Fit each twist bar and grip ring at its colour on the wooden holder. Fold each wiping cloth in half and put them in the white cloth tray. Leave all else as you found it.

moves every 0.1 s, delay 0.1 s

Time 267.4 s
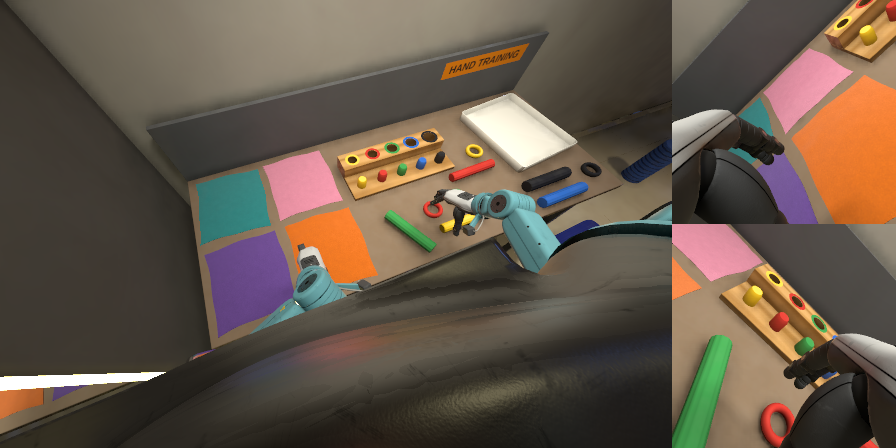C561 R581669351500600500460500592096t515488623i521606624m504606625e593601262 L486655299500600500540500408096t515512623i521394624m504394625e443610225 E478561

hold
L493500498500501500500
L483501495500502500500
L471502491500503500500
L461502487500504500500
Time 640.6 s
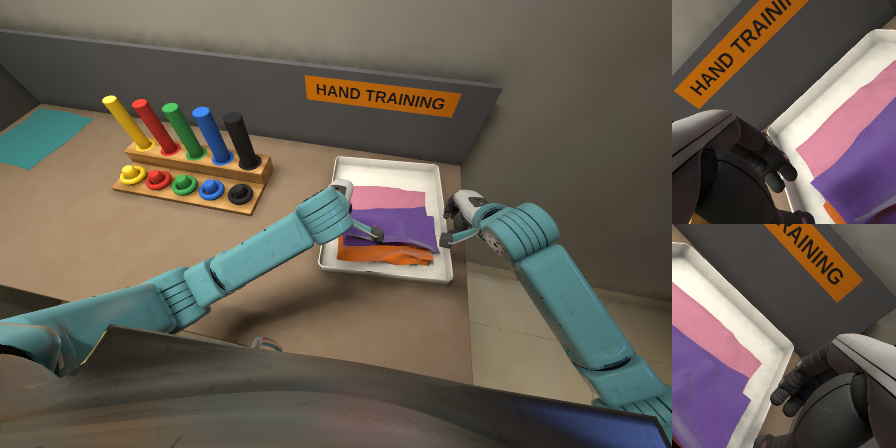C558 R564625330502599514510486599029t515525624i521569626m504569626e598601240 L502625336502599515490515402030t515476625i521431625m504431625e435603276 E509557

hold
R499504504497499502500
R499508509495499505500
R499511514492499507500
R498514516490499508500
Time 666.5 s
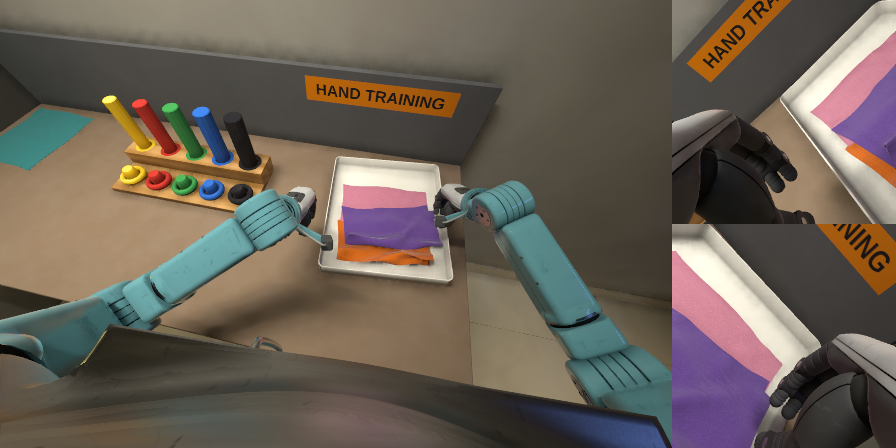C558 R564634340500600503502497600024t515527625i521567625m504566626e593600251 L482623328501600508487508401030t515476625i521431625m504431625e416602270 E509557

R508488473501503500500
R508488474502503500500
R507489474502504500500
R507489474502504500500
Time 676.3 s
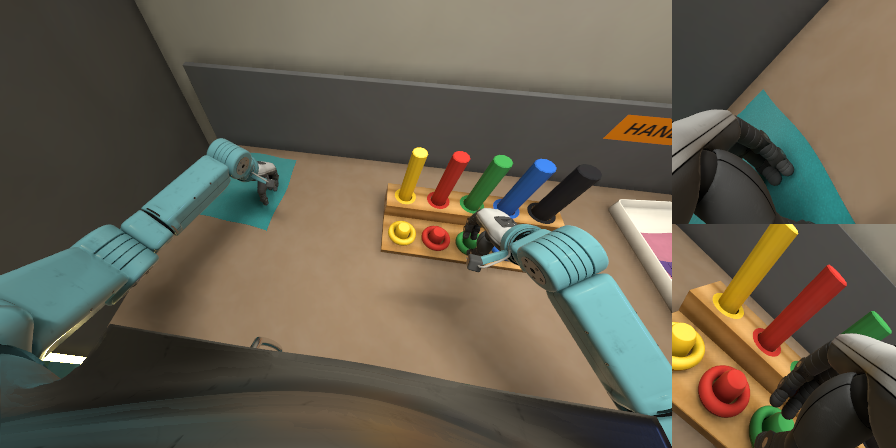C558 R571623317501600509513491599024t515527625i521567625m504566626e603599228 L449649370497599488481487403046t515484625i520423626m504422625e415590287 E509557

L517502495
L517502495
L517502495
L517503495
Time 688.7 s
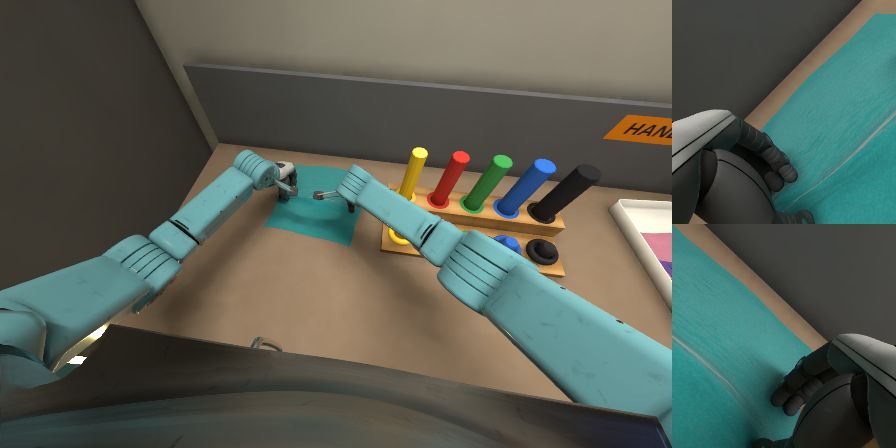C558 R510650364501600501519499598031t515522624i521567624m504569625e549583284 L462651374501600502482502402028t516475623i521433624m504430624e423595286 E509557

L499503500t500501501i500502500
R501503501t500502500i500500501m500499500 L499504500t500502501
Rt500501500i500501501 Lt500503501
Li500499501m500501501
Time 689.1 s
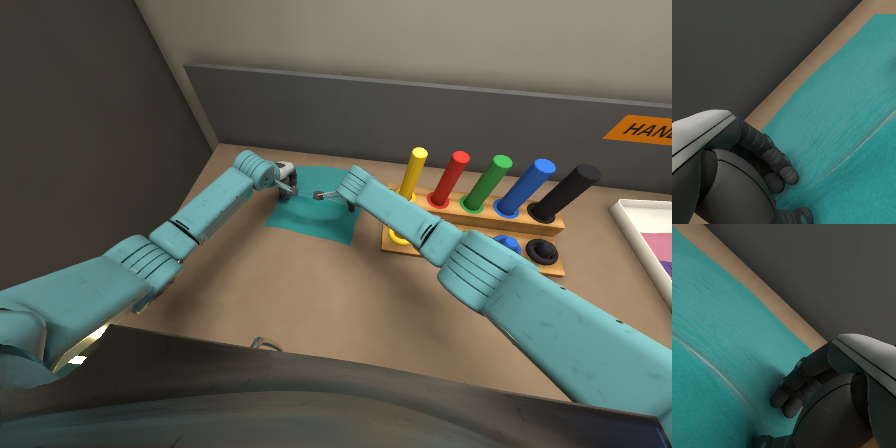C558 R510650365501600501519499598027t515524624i521566625m504567625e549583284 L462651374501600502482502402024t516473623i521435624m504432624e423595286 E509557

Rt500501500
hold
Rt500500501 Lm500501500
Rt500502500i500499500m500499500 Lt499501501i500501500m500502500
Rt500506499i500497499m500498500 L499504499t500497500i500503499m500503500
R501502500t500509498i500495499m500497500 Lt500494499i500505499m500504499
R500501501500500500500t500501500i500499500m500499500 L500501501500500500500t500493499i500505499m500504499
Ri500498501m500496501 Li500504499m500504499
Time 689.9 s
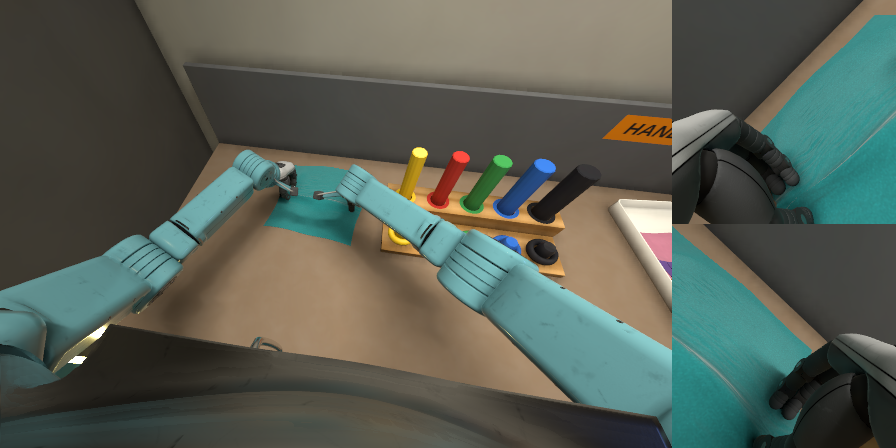C558 R510650364501600501519499598023t515525624i521563624m504565625e549583284 L463650374501600502482502402021t516472624i521438625m504434625e423595286 E509557

Rt500497501i500498501
Ri500496500m500496500 Lt500497500i500503500m500503500
Ri500495500m500494500 Lt500497499
Ri500495500 Lt500497499i500503500m500503500
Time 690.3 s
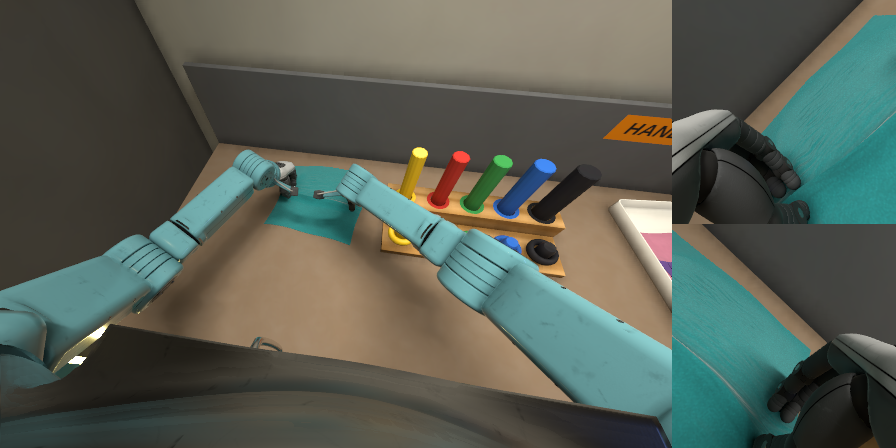C558 R510650365501600501519499598021t515525624i521561625m504562626e549583284 L463651374501600502482502402012t516466623i521442624m504437624e423595285 E509557

Ri500495500m500495500 Lt500497499i500503499m500503499
Ri500495500m500494499
Ri500495500m500493499 Lt500498500m500503500
Ri500495500m500494500 Lm500502500
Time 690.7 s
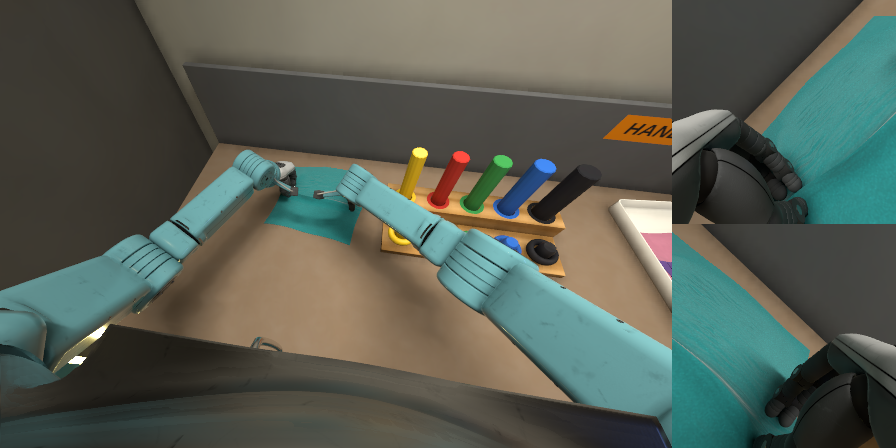C558 R510650365501600501519498598017t515525624i521556625m504558626e549583284 L463651374501600502482502402007t516464622i521444624m504440624e423595285 E509557

Ri500494499m500495500 Lt500498500
Ri500494499m500495500 Lt500497500i499502500m500502500
R500502499t500504500i500498499m500498499 L500502500
R500503499t500509499i500497499m500497499
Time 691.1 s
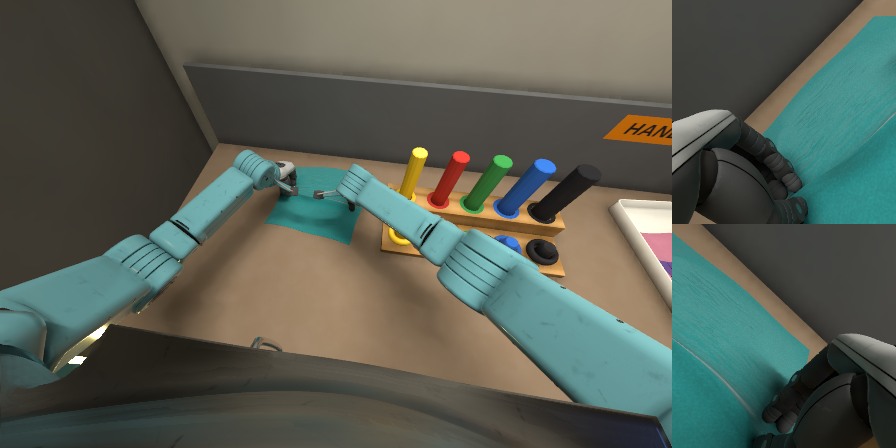C558 R510650365501600501519498598010t515525624i521549625m504551626e549583284 L463650374501600502482502402006t516463623i521444624m504441625e423595285 E509557

Rt501514498i499495498m500496498 Lt500496499i500504499m500503499
Rt501513497m500496498 L499503500
Rt501512497i500496498m500496498
R501502501m500497499 Lt500496499i500504499m500503499
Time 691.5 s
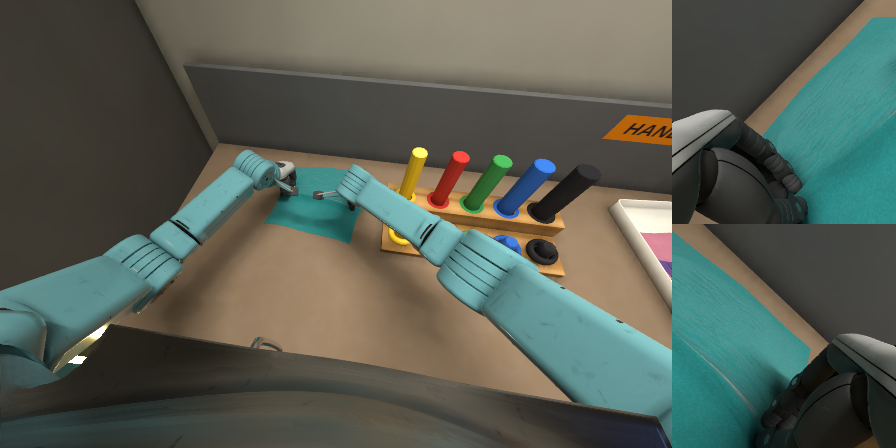C558 R510650365500600501519499598000t515530624i520544623m504548625e549583284 L463650374501600503482503402004t516463623i521445624m504442625e423595286 E509557

Rt501508498i500497499
L499503500
Lt500495499i500504499
R500502501t501506499m500499500
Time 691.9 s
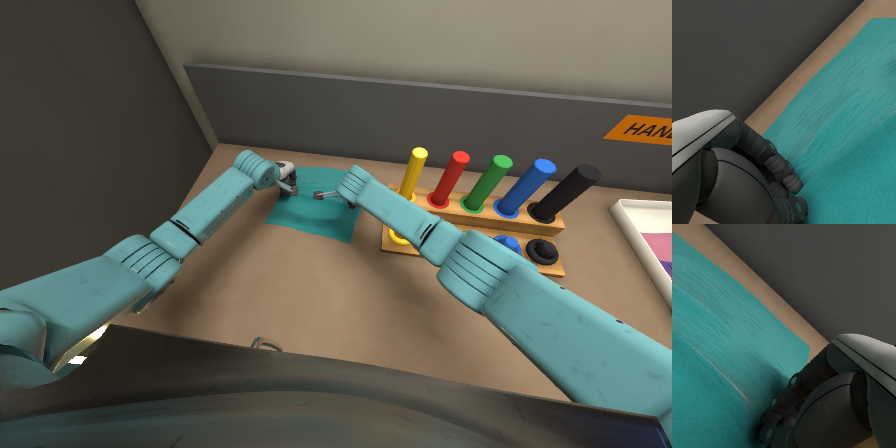C558 R510651364500600501519499598000t515535623i521544623m504545624e549583284 L463651374501600503482503402004t516463623i521445624m504443624e423595286 E509557

hold
Li499505498m500503499
Rt502507499m500499500 L500504500t500495498
Rt502507498
hold
Rt502507498 L499503499m501502500
Li500505499
L499504500
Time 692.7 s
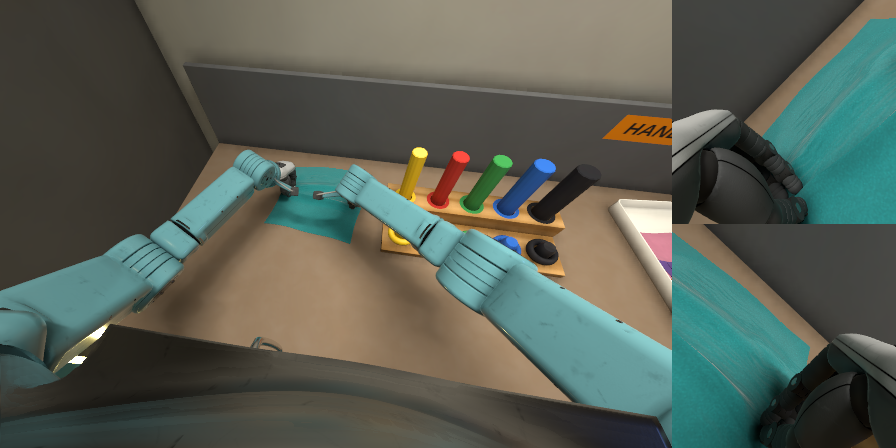C558 R510651365500600501519499598000t514535624i521544623m504544624e549583284 L463650374501600503482503402003t515463623i521445624m504444624e423595286 E509557

hold
hold
R501497501499500500500 L499499499m500502499
R500492501498500500500 L499493499
R499488501498500501500e506494506 L500489500t500494499
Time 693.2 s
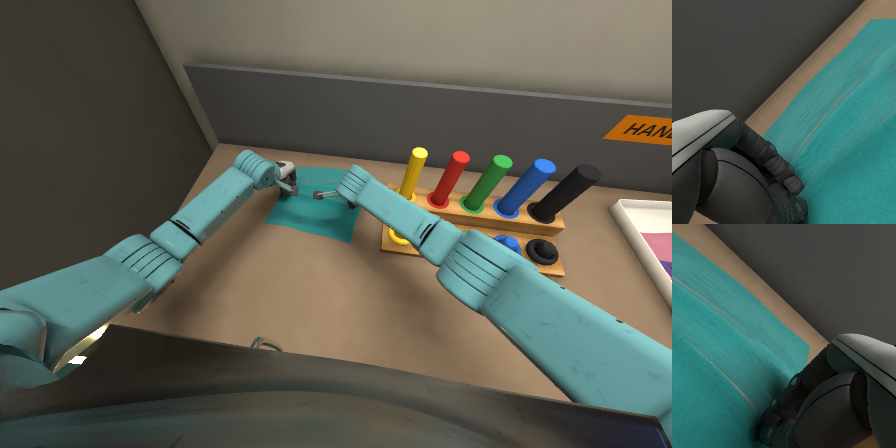C558 R510650364501600500519500598000t514535624i521544624m504544624e549583284 L463650374501600502482503402002t516463623i521446625m504445625e423595286 E509557

R498488500498500501500e507493506 L500488500
Re504495504 L500492500
R500498500 Li500504499m500502500
Ri499500499m500503499
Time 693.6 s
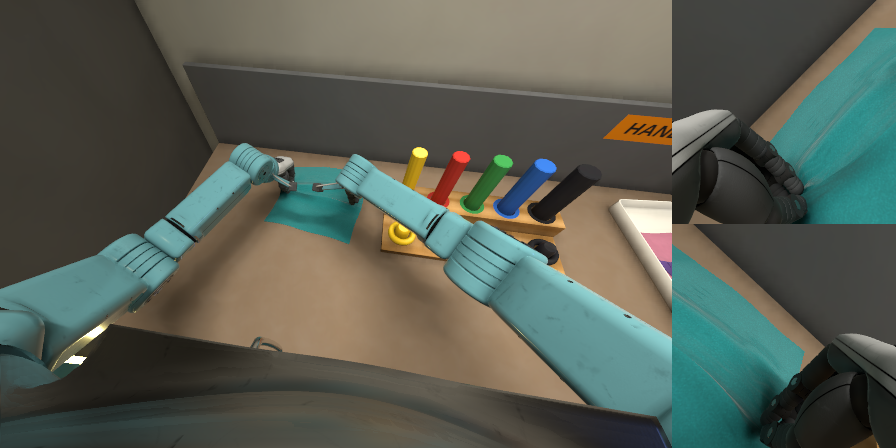C558 R510646364500600498519502598000t515536624i521544624m504544624e551581286 L462646374501600502482502402000t516462623i521447625m504446624e422594286 E509557

Lt500494498i500505498
Rt501501500i500503501m500504501 Lm500502499
Rm500503501 Li499505498
Rt500494501i501508502m500510502
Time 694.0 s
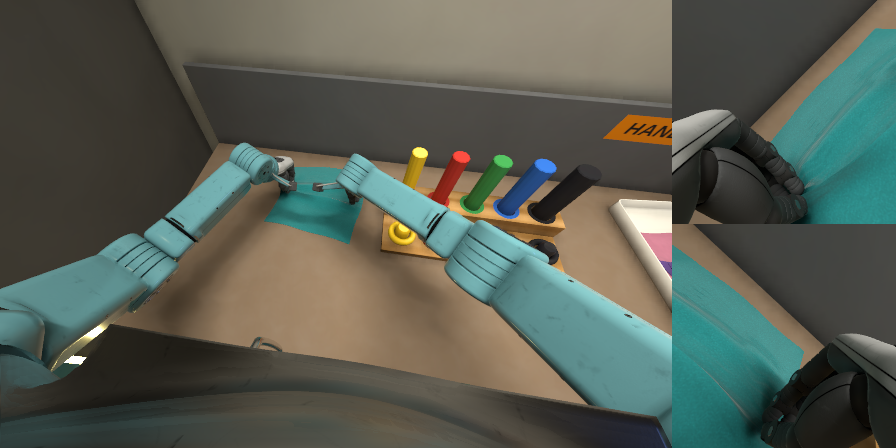C558 R510646364500600498519502598000t515537623i521548624m504547624e551581286 L462646374501600502482502402000t516462623i521447625m504446625e422594286 E509557

Rt500484501i501519502m500522502
Rt500478501i500529501m500525501
hold
Ri499516499m500514500
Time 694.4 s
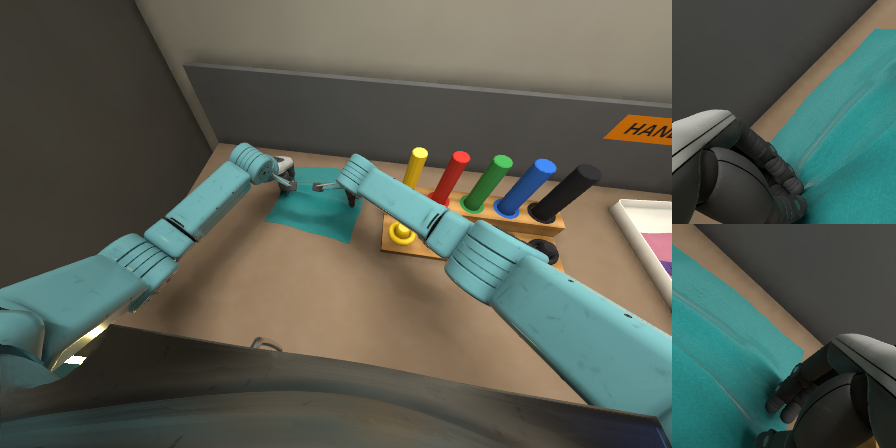C558 R510646364500600498519502598027t515524625i522565627m504567626e551581286 L462646374501600502482502402000t516462623i520447625m504446624e422594286 E509557

Rt500496500m500508500
hold
hold
hold
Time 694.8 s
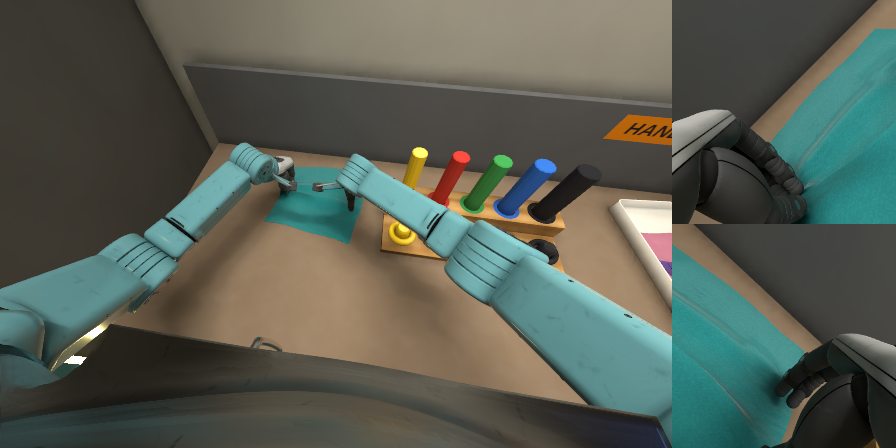C558 R510646364500600498519502598052t515513625i521581626m504580626e551581286 L462646374501600502482502402000t516462623i520447625m504446624e422594286 E509557

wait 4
R499507500499500500500
R498513501e490494502
R499510501499499501500 L500500500
hold
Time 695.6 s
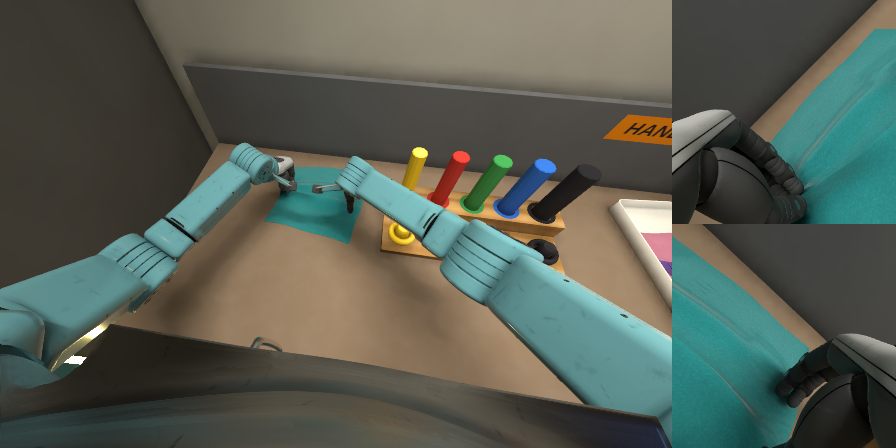C558 R509649364500600497519503598052t515513625i521581626m504580626e549580286 L462646374501600502482502402000t516462623i520447625m504446624e422594286 E509557

R501500500500500500500
hold
R499500500
hold
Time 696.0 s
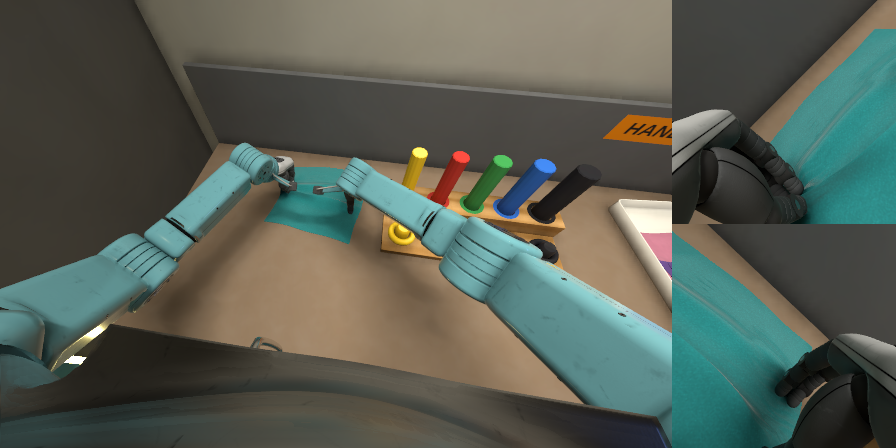C558 R510649365499600497518504598052t515513625i521581626m504580626e549579286 L462646374501600502482502402000t516462623i520447625m504446624e422594286 E509557

hold
hold
R500501500
R500503500
R500503500
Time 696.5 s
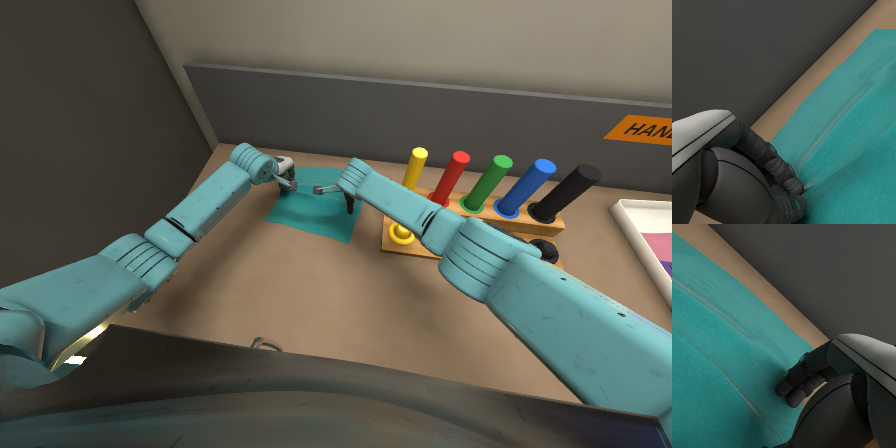C558 R510650365499600497518503598052t515513625i521581626m504580626e549579286 L462646374501600502482502402000t516462623i520447625m504446624e422594286 E509557

R500503499
R500504499
R500503499
hold
Rm501500500
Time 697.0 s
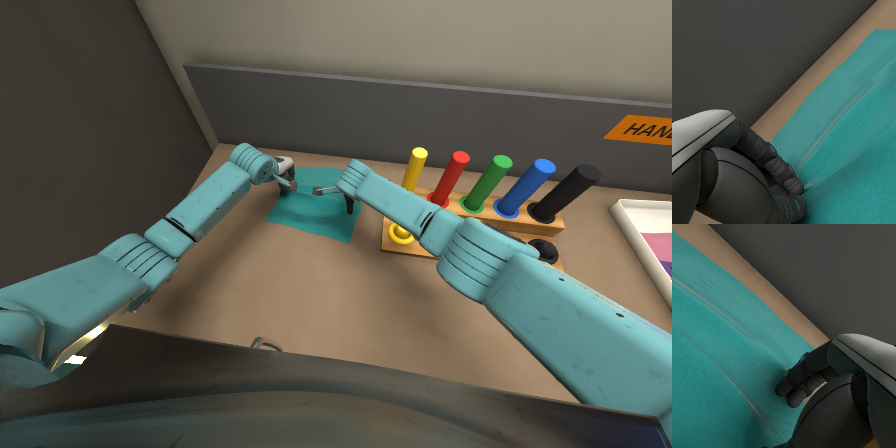C558 R509650365499600497518503598052t515513625i521580626m504580625e548579286 L462646374501600502482502402000t516462623i520447625m504446624e422594286 E509557

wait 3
Ri501500499
hold
Rm500501500
R500502499
Ri500500501
hold
Rm500500501
Rt500503500i500497500m500498501
R500502499t500505500i500495500m500496501
R500502498i500495500m500495500
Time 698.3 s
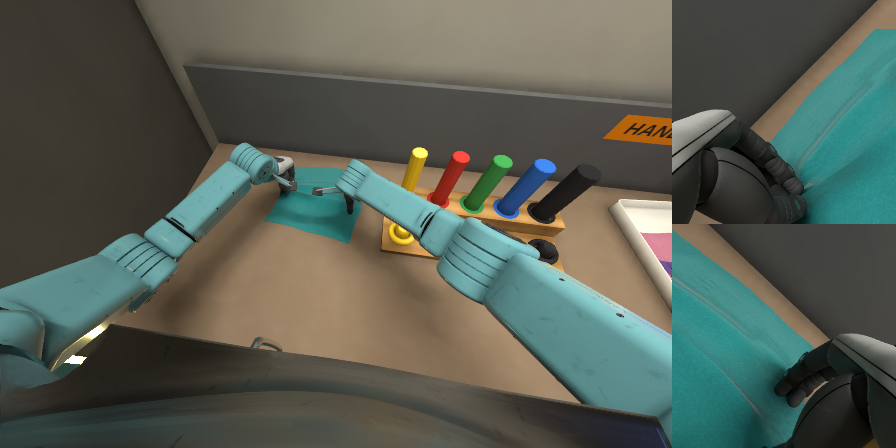C558 R509650365499600497518503598050t515515625i522579626m504580625e548579286 L462646374501600502482502402000t516462623i520447625m504446624e422594286 E509557

R500502497t500505500i500495500m500495500
R500502496t500501500i500499500m500499500
R500502496t501505499i500497499m500497499
R500502496t500501500i500499500m500497500
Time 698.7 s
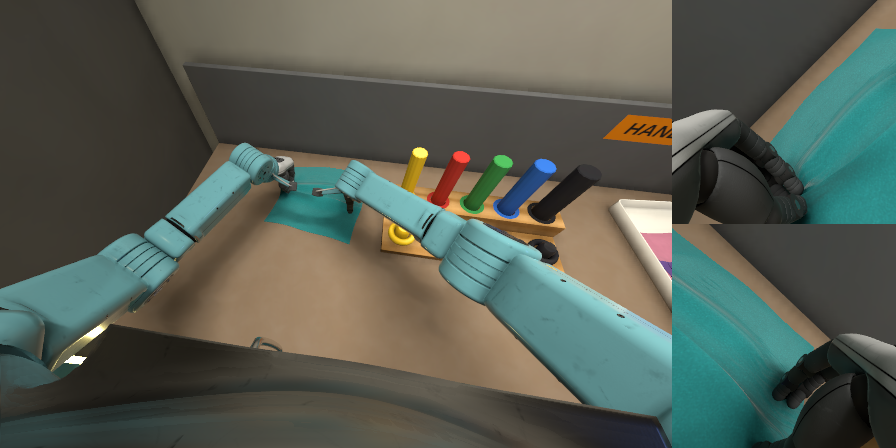C558 R509650364499600497518503598043t515519625i521574626m504580626e549580286 L462646374501600502482502402000t516462623i520447625m504446624e422594286 E509557

R500503497m500495500
Rm500495500
Rt500501500m500499500
Rt500505499i500497499m500498499
Rt500502500i500499500m500499500
Rt500504499i500497500m500497500
Rt500507499i499495500m500496500
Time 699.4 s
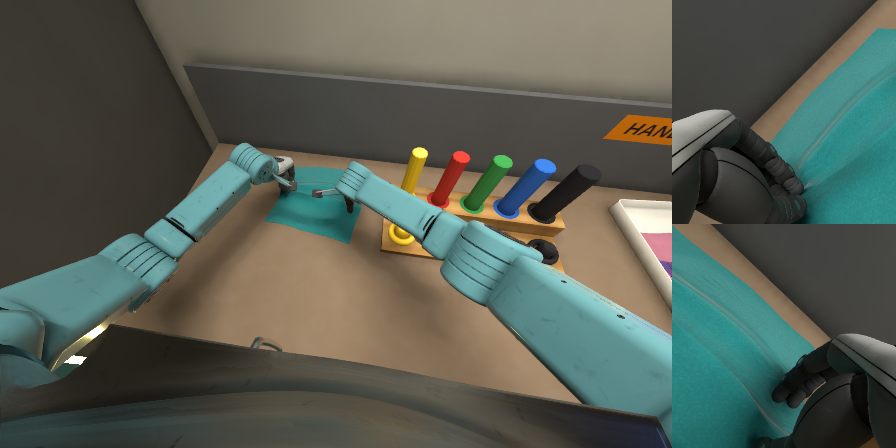C558 R509650364500600497518503598037t515523624i521572625m504579625e550580286 L462646374501600502482502402000t516462623i520447625m504446624e422594286 E509557

R500502498t501509498i499494499m500495499
R500502497i500495499m500494500
R500502496t500505499i500496499m500494499
R500502496
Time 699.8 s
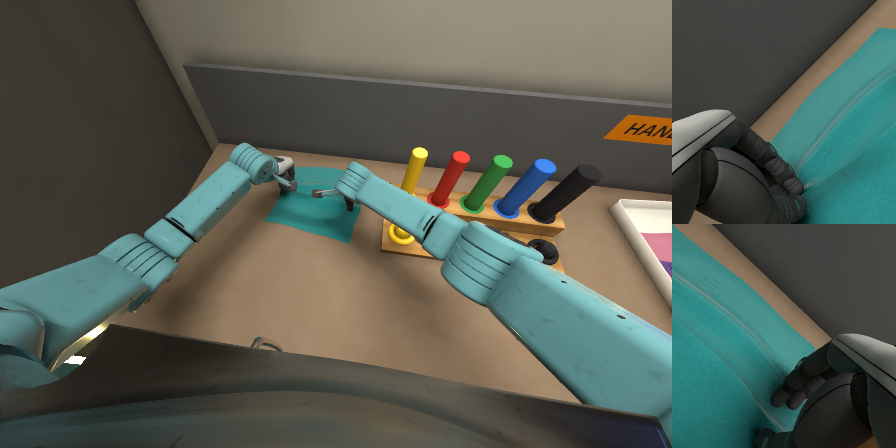C558 R509650363499600497518503598026t516531623i521566625m504577625e550581286 L462646374501600502482502402000t516462623i520447625m504446624e422594286 E509557

R500502497t500502500i500498500m500496500
R500501497t500502500i500498500m500496500
R500502497t500502500
R499502497t500503500i500498500m500496500
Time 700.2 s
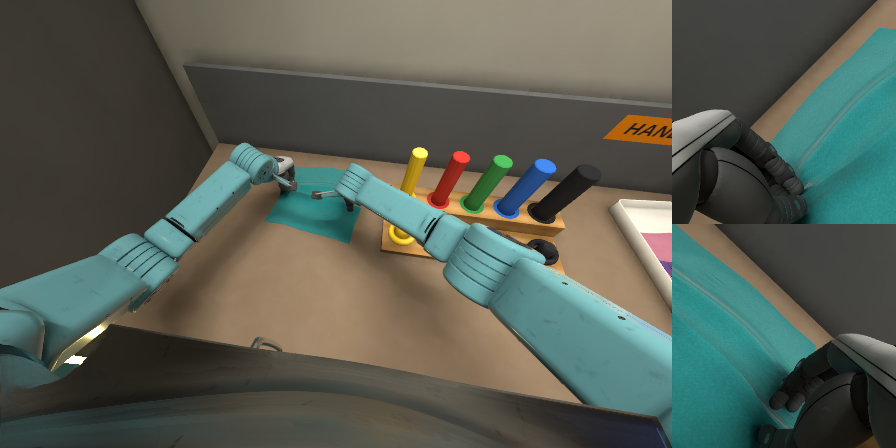C558 R509650362499600497518503598020t516533622i521563624m504574625e551581285 L462646374501600502482502402000t516462623i520447625m504446624e422594286 E509557

Rt500501500
R500502498t500499500i500501500
Rt500497501
Rt500496501i500502501
hold
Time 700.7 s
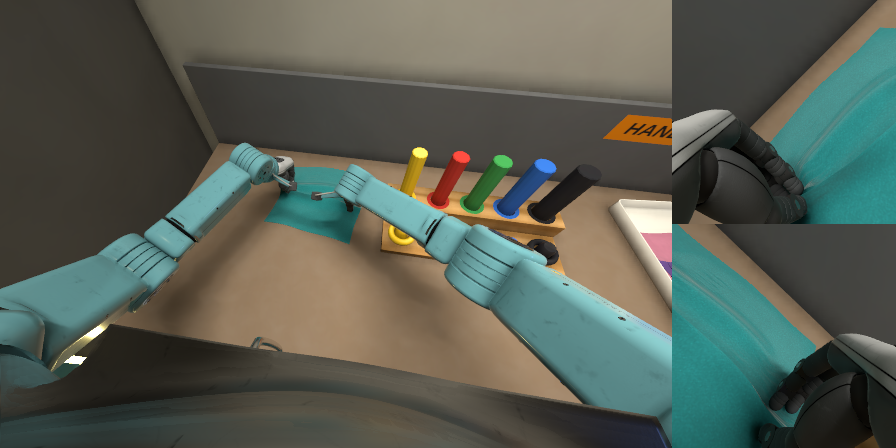C558 R509650362499600497518503598020t516533623i521563624m504573625e551582285 L462646374501600502482502402000t516462623i520447625m504446624e422594286 E509557

Rt500497501i500501501m500498500
Ri500501500
Rt499498501
R500502499501500500500
R500502499504500499500t500499500
R500501499505501499500e506501500
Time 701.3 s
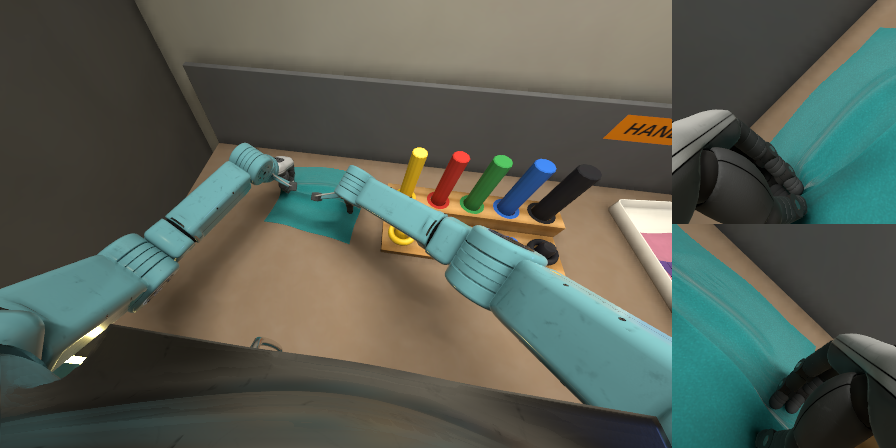C558 R509650362500600499518501598024t515529624i521564625m504573625e552582285 L462646374501600502482502402000t516462623i520447625m504446624e422594286 E509557

R500501499505501499500
R501501501504500499500
Rt500495500i500504500m500497500
hold
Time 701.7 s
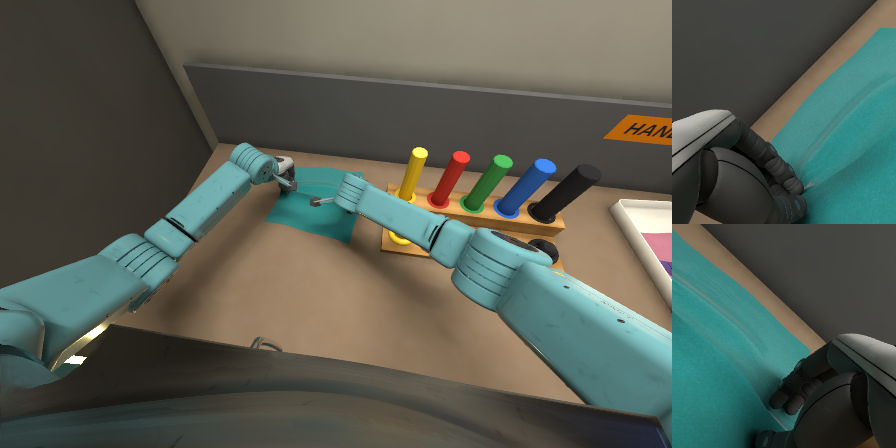C558 R509650362501600505519495598024t515528624i521565625m504571625e554583285 L462646374501600502482502402000t516462623i520447625m504446624e422594286 E509557

R500501500t500495500
Rt500495501
Rt500495501
R500500500
Rt500495501
R500501500
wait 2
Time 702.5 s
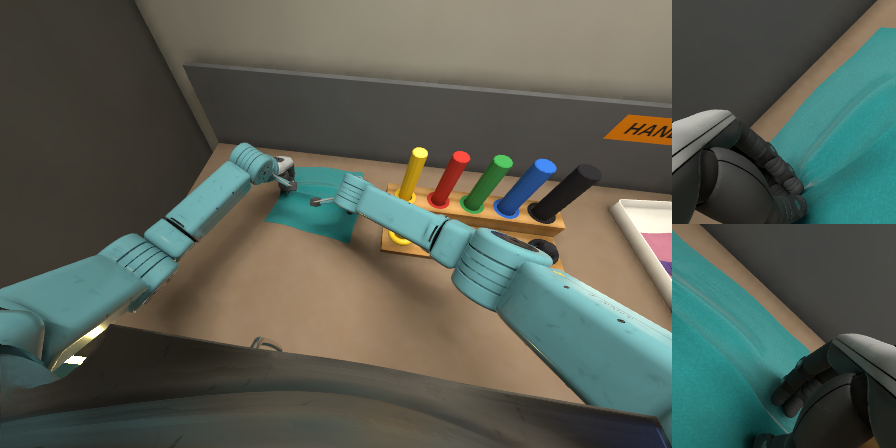C558 R509650362501600505519495598028t515525624i521569625m504568625e554583285 L462646374501600502482502402000t516462623i520447625m504446624e422594286 E509557

Rt500495501
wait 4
Rt500501500i500497500m500497500
R500501500t500504500i500496500m500496500
R500501501m500496500
R501500503t500504500i500496500m500497500
Rt500502500i501500500m501500500
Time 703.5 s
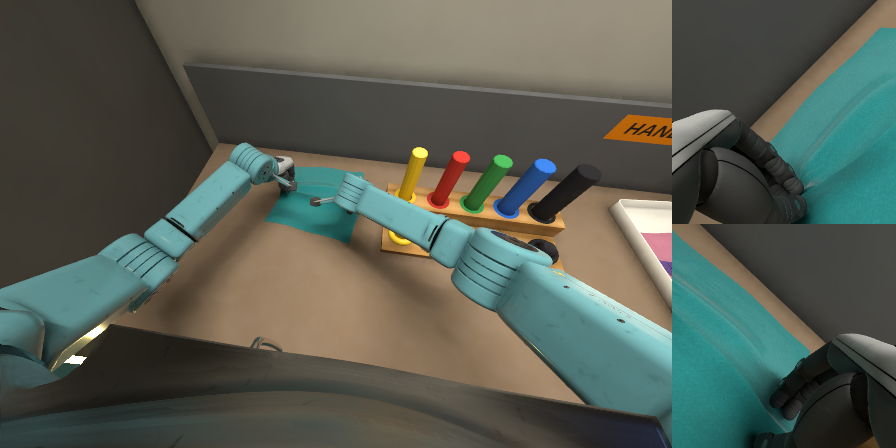C558 R509650362501600505518495598023t515527624i521565625m504565625e554583285 L462646374501600502482502402000t516462623i520447625m504446624e422594286 E509557

R501501503t501506499i500497500m500499500
Rt500503500i500499500
Rt500504499m500499500
R500500501t500501500
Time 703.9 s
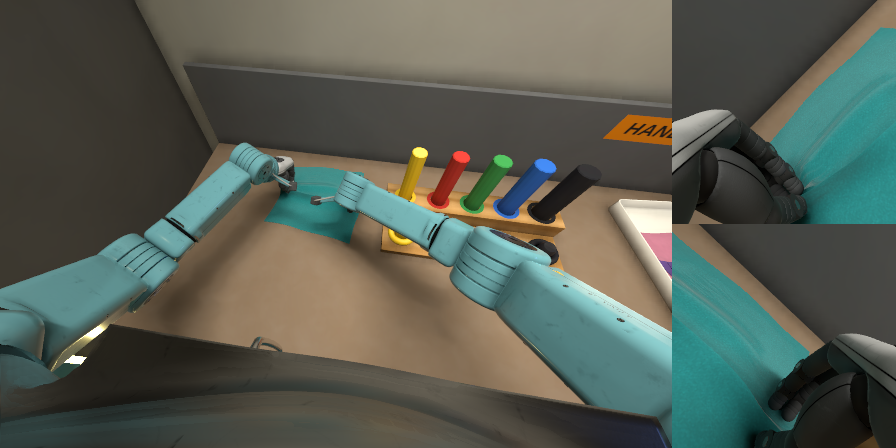C558 R509650363501600505518495598019t515529624i521563625m504563625e553582285 L462646374501600502482502402000t516462623i520447625m504446624e422594286 E509557

Rt500503499
Rt501506499i500497500m500499500
Rt501510497i500495498m500498499
Rt501508498m500498499
Rt499497501i500503500m500501500
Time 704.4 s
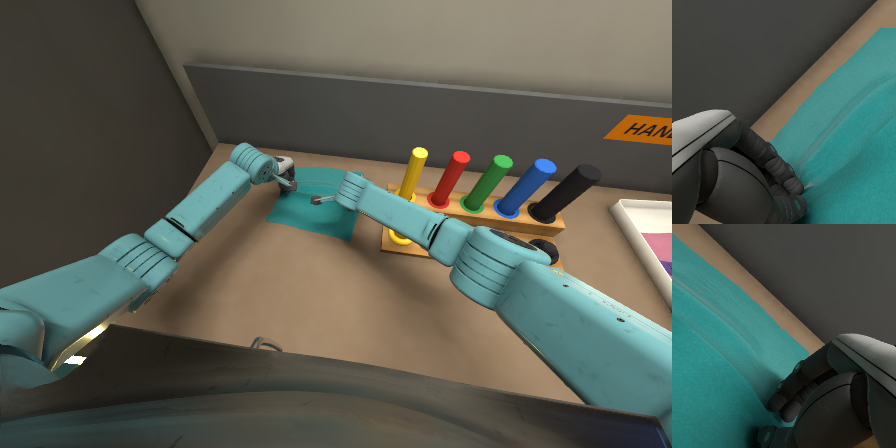C558 R509650363501600505519495598014t516533624i521561625m504563625e553582285 L462646374501600502482502402000t516462623i520447625m504446624e422594286 E509557

Ri500505502
Ri500504502
Rt500497501
hold
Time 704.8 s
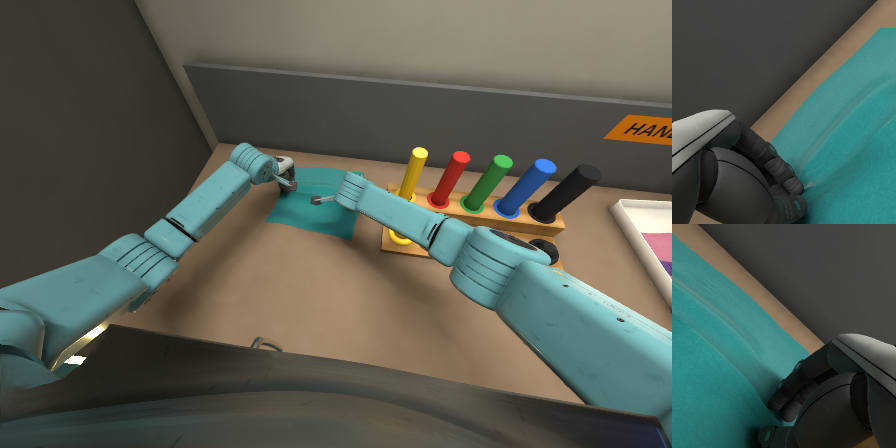C558 R509650363501600505518495598016t515532624i521563625m504563625e553582285 L462646374501600502482502402000t516462623i520447625m504446624e422594286 E509557

Rt500502500i500498500m500499501
Rt500505500i500495500m500496501
R500500501t500505500i500495500
Rt500505500i500494500m500494500
Rt500505500i500494500m500494500
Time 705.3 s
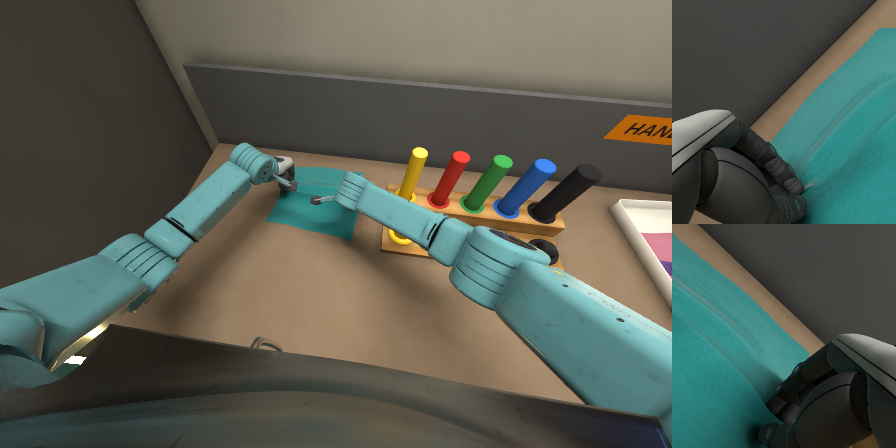C558 R509650363501600505518495598010t515535624i521559626m504560626e553582285 L462646374501600502482502402000t516462623i520447625m504446624e422594286 E509557

Rt500505500i500494500m500494500
Rt500505500i500494500m500494500
R500501500t500505500i500493499m500494499
R500502500t500507499i500493498m500493499
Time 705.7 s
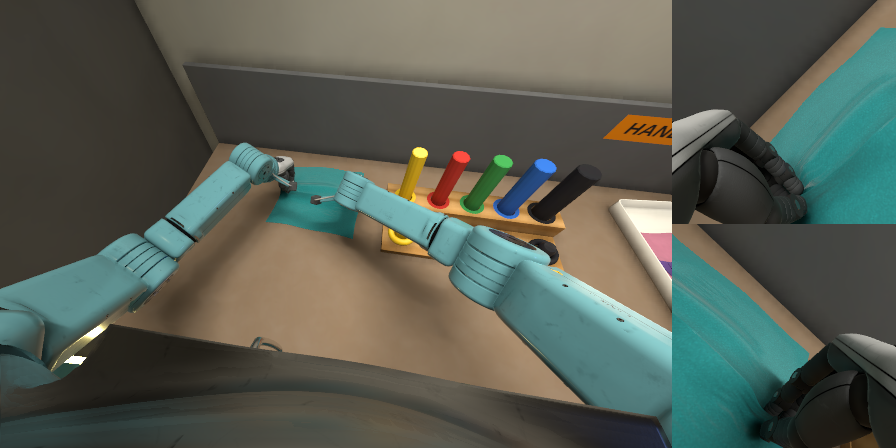C558 R509650363501600505518495598000t515538625i521553626m504554626e553582285 L462646374501600502482502402000t516462623i520447625m504446624e422594286 E509557

R501503500t500506498i500495498m500497498
Rt501511497i499493498m500496498
R501502499t501516495i498491497m500494497
R501502499
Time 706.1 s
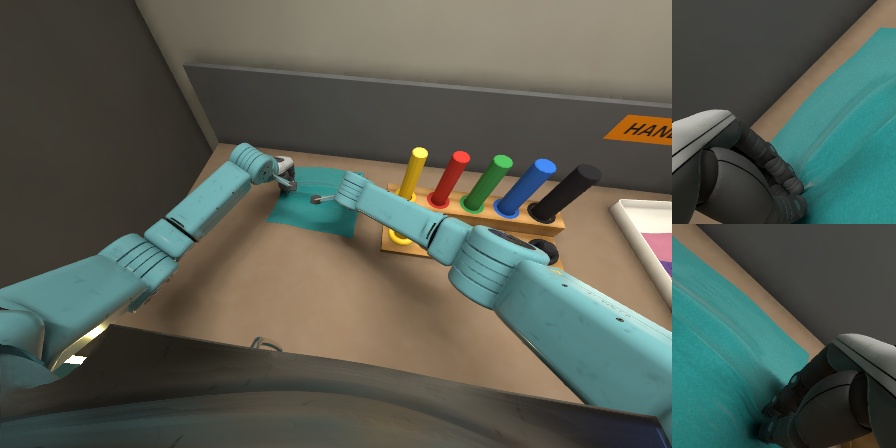C558 R509650363501600506518494598000t515537626i522551626m504552626e553582285 L462646374501600502482502402000t516462623i520447625m504446624e422594286 E509557

R501502500m501494497
R501502501
hold
R502501501
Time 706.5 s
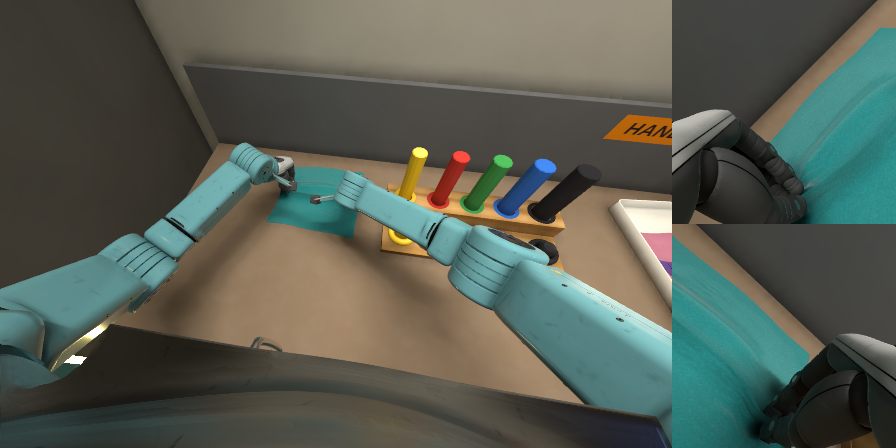C558 R509650363501600505518495598000t515538626i521552626m504552626e552582285 L462646374501600502482502402000t516462623i520447625m504446624e422594286 E509557

hold
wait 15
R501500501
R501498501
R501495501e504495504
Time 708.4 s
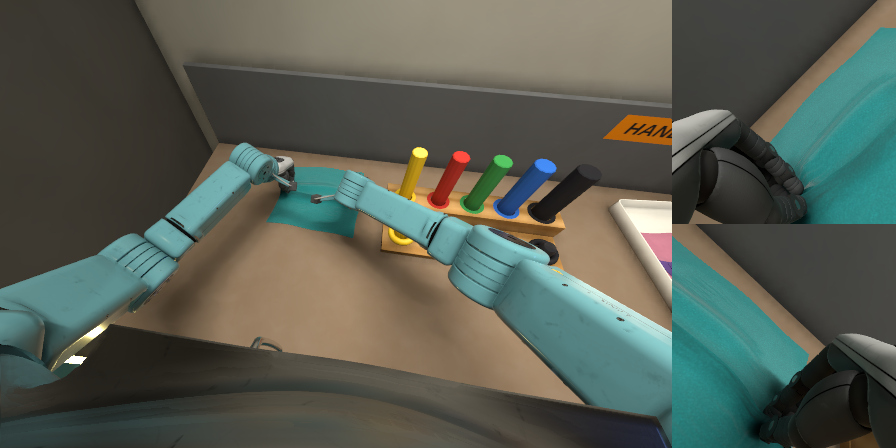C558 R509650364501600505519495598000t515538626i521552626m504552626e552582285 L462646374501600502482502402000t516462623i520447625m504446624e422594286 E509557

R499493501e505493506
R499493501e505493505
R499494500e504495504
R500493501e504494504
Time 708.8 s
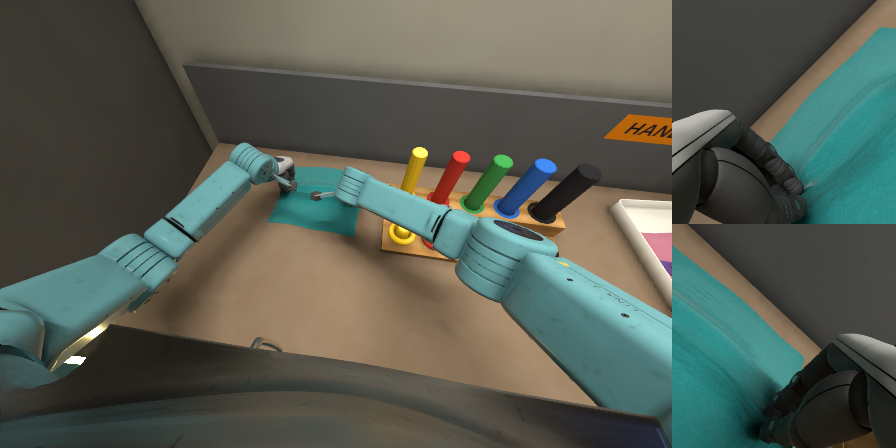C558 R509647364501600505519495598000t515538626i521552626m504552626e554579287 L462646374501600502482502402000t516462623i520447625m504446624e422594286 E509557

R501494500e503495503
R501496500e502496502
R500497500e501498501
Re501500501
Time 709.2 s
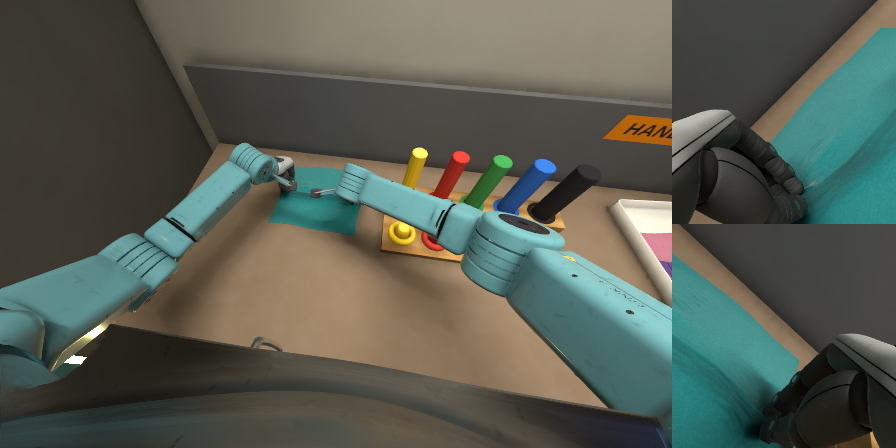C558 R510645364501600505518494598000t515538626i521552626m504552626e556578288 L462646374501600502482502402000t516462623i520447625m504446624e422594286 E509557

hold
hold
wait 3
R499500500
hold
